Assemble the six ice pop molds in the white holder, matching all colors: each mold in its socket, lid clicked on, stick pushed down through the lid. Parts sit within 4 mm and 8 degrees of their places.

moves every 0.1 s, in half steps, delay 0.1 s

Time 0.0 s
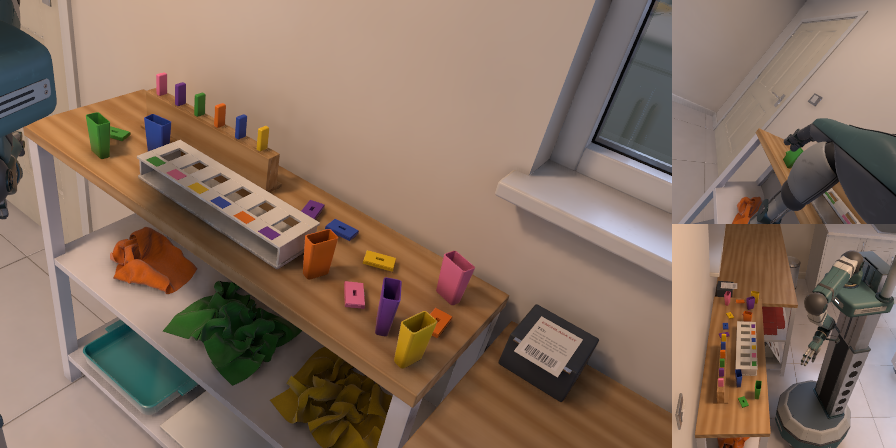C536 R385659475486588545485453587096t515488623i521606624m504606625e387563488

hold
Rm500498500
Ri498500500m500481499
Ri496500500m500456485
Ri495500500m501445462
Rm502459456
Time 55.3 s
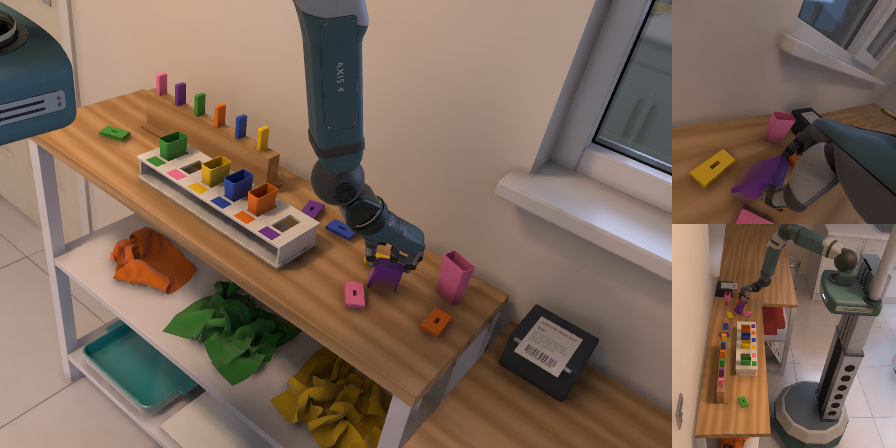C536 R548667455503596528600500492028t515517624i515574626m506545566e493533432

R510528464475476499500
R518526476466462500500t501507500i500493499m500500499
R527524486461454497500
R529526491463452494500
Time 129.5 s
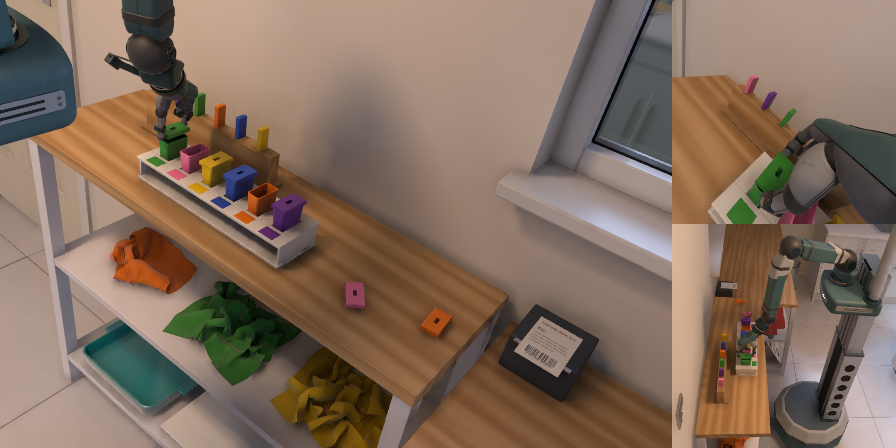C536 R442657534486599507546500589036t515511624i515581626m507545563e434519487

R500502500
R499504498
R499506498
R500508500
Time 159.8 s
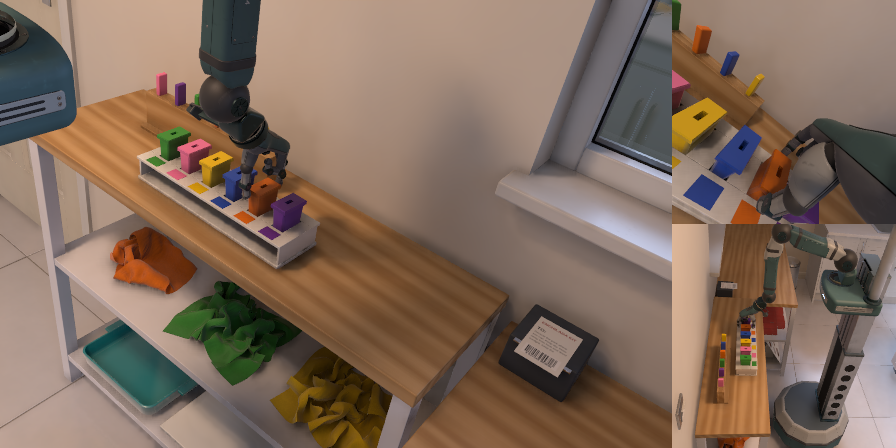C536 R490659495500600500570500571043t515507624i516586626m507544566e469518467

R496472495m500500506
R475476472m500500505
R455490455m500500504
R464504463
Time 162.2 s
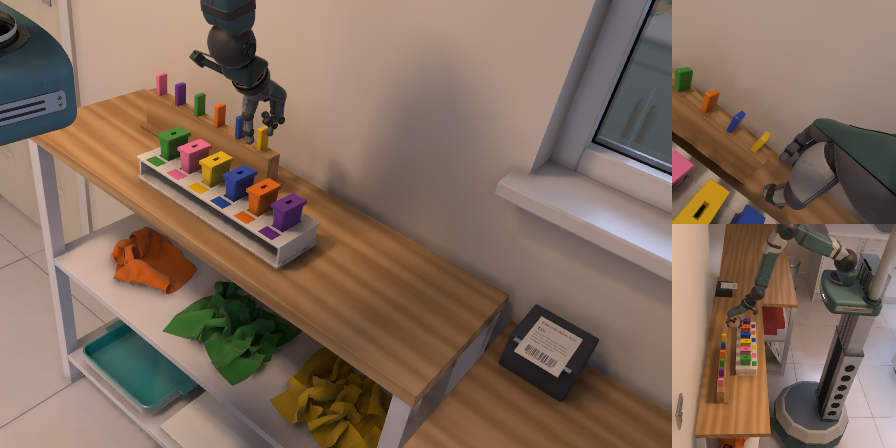C536 R486645525495600503563501577022t515521624i515571625m507544574e456510474

R503506572t500505499i500495499m500500499
R502512549502498501500t500500501i500502500m500500501
R501510523
hold
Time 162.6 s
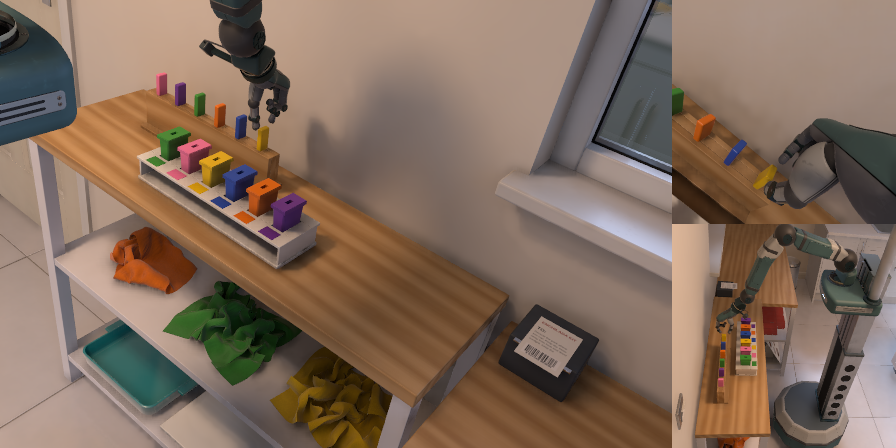C536 R486647536493600504562501579019t515523625i515570625m506544574e455515477

R498500501t500499500
hold
R500502500t500507499i500497500
R500512500t500506500
R500522500t500506500i500497501
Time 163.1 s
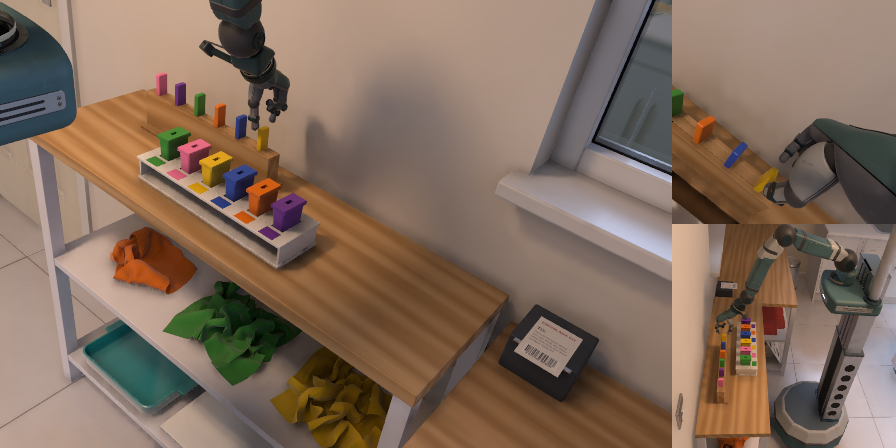C536 R486647536494600505562500579017t515525624i516570625m506544575e455516477

R500526500t500504500i500497500
R500524500t500505500i500496500
R499516498i500494500
Rt500500499i499500500
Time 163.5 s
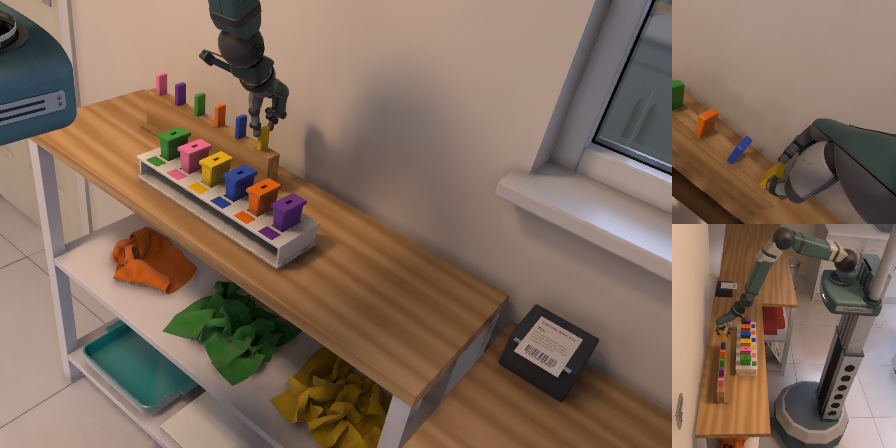C536 R486652536494600504562500579010t515530625i516567625m506544575e455520478

Rt501509497i501491497m500500498
Rt502520493i503481493m500500497
R500494500t502527490i504475490m500500497
R500466500m500500497
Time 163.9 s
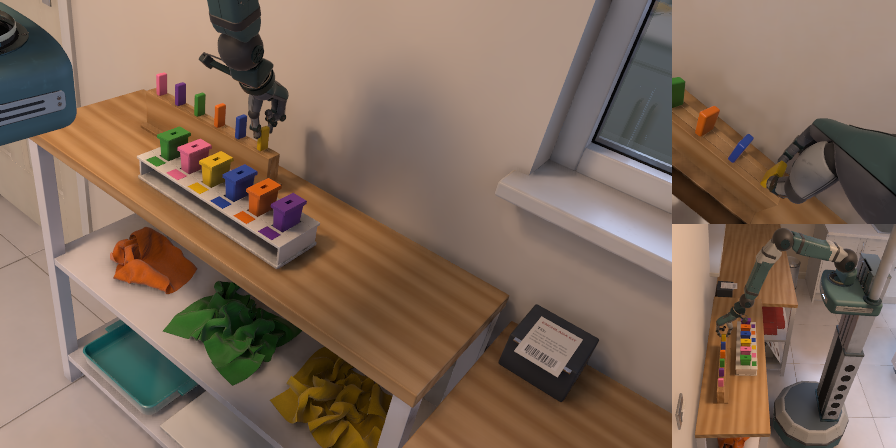C536 R486652536494600505562500579008t515532624i515565625m507544572e455520478

R500434500m500500497
R500424500m500500497
R500428500t503525490m500500497
R498422499
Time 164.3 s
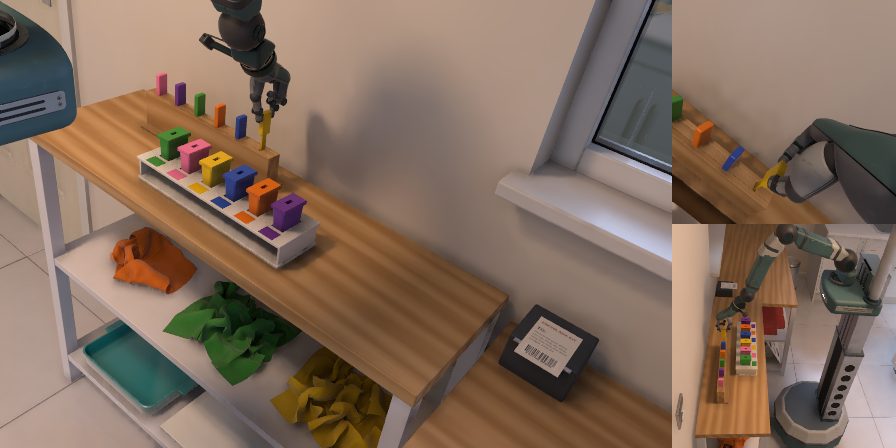C536 R486640536494600505562500579007t515532624i515565625m507544569e453508475

R493414492m500500497
R473426473
R453452454501500502500i505475490m500500497
R445486448501498502500
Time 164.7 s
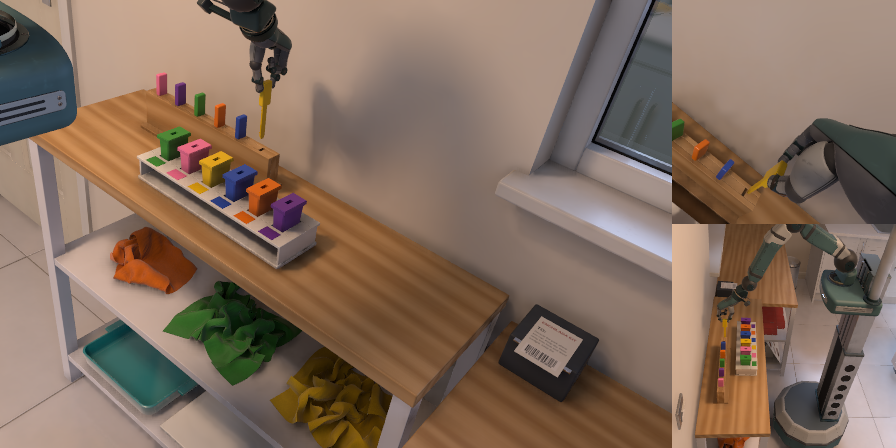C536 R482625532494600505562500579007t515532624i515565625m507544566e448494468

R448512451m500501498
R462524463
R476526476
Rt508523491m500500499
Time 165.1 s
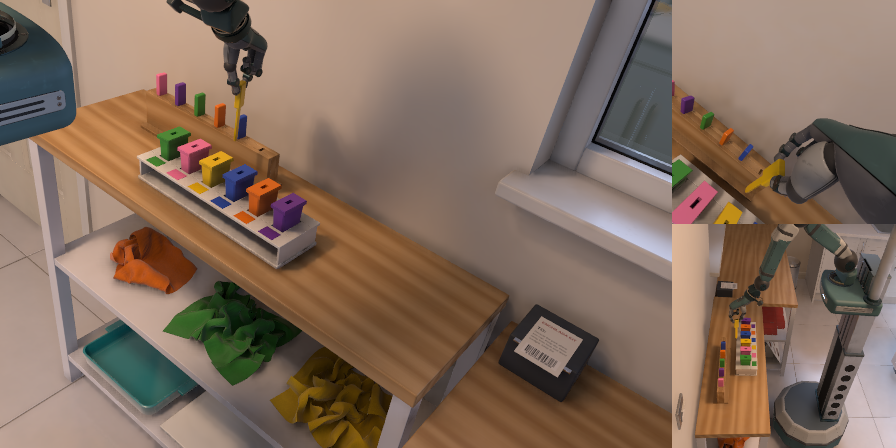C536 R473627523493600506561500579006t511534623i523564625m507545563e446493468

R497506497500500500500
Rt510523491i497475489
hold
R499500496
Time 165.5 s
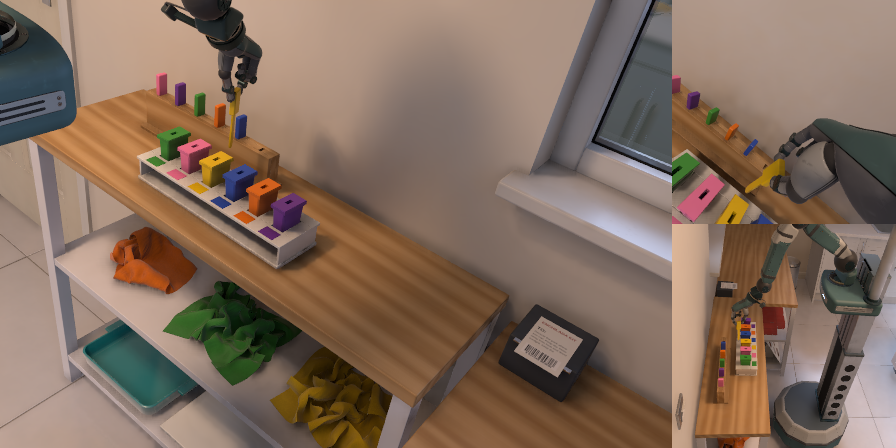C536 R472628522493600506561500579007t513533623i521565625m507545563e446493468

R489504470502508506500t508524490
R481508443505516509500
R484506446504516507500
R490506467504510505500
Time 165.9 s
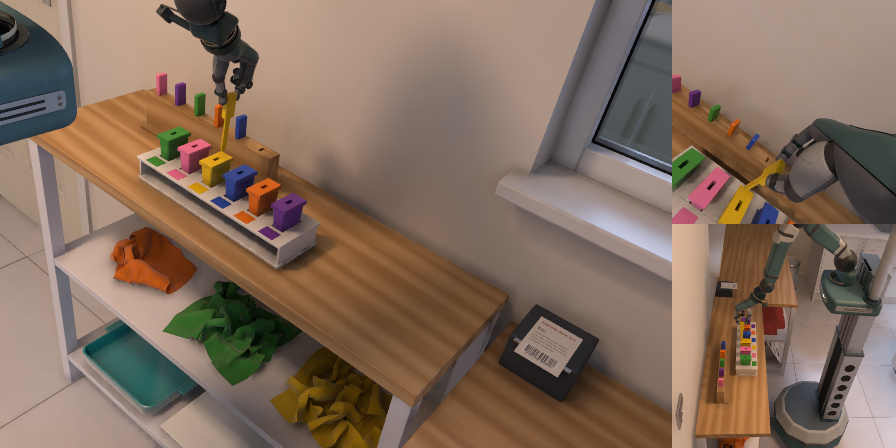C536 R469629515489599508566501575008t519532624i519565625m507545563e447492467

R497508489
R499512498
R500512500
R498514499
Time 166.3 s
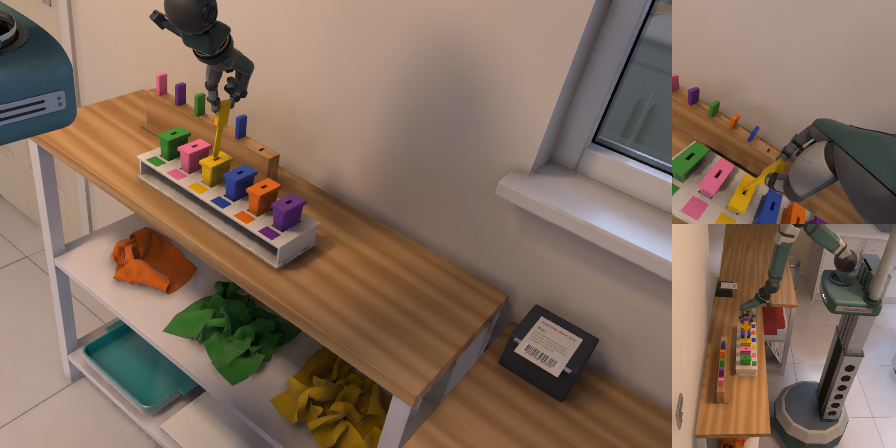C536 R469631513488599510568501573008t520532624i519565625m507545563e448493467

R498516499
R498516501
R493522504503506503500
R487528504508510506500t498525490i500476490
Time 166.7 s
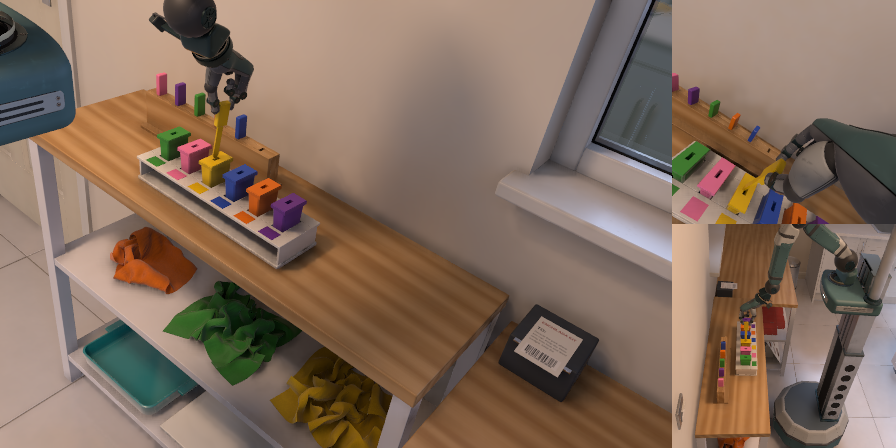C536 R468631513488599511569500573008t520532624i519564625m507545563e448494468

R490526503507508504500
R496512501
hold
hold
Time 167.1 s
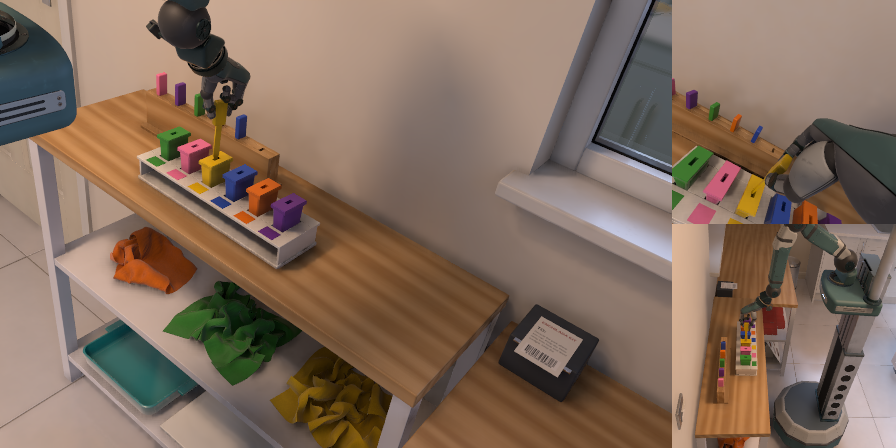C536 R467634514486598515572499570007t519532624i515564624m507545563e448497470

R501488504498498501500
R506474513498496499500
R517480528496488493500
R525496541493482490500
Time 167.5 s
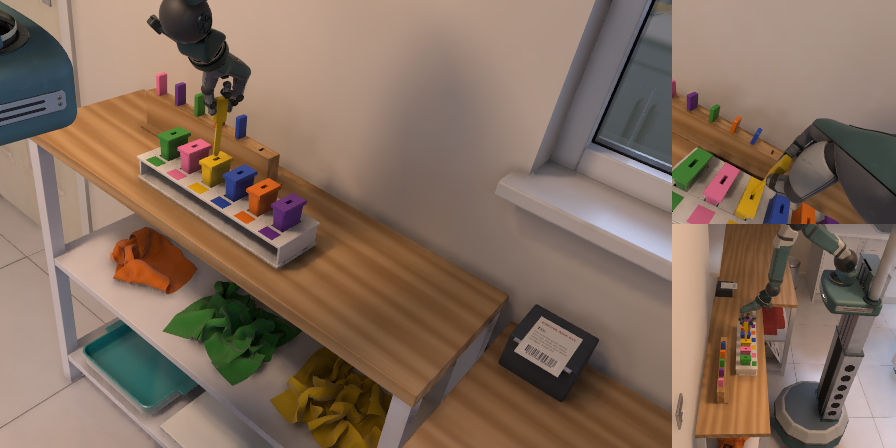C536 R467631515487598514570499571007t518532624i515564624m507545563e447494469

R525508541493484492500
R518508532496490495500
R509504516
hold
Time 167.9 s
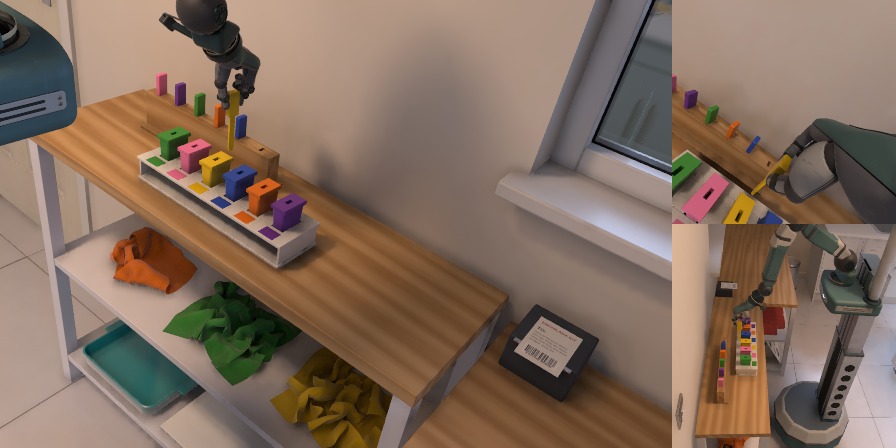C536 R472633523492599509563499577007t518532623i515565624m507545563e448497470

hold
hold
R478502475501496498500
R459502454501492496500
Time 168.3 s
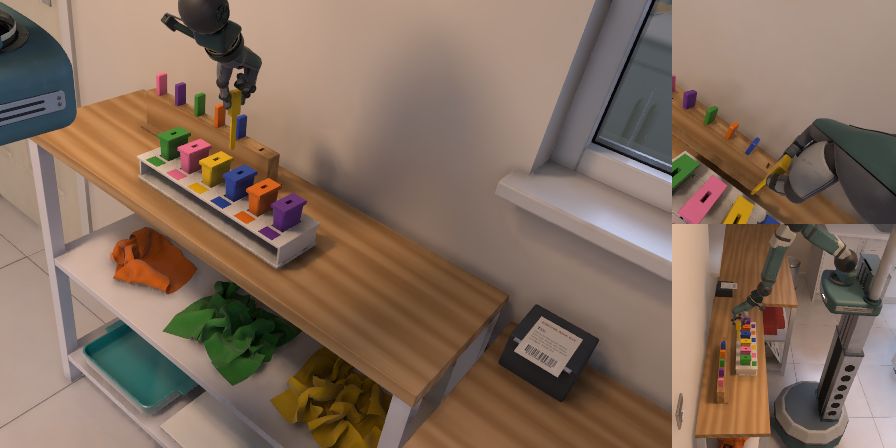C536 R472632522492599509563498577007t518532623i515565624m507545563e447497470

R462502457
R478504475499496498500t500525491i505475491
R491508490
R498510499500500500500
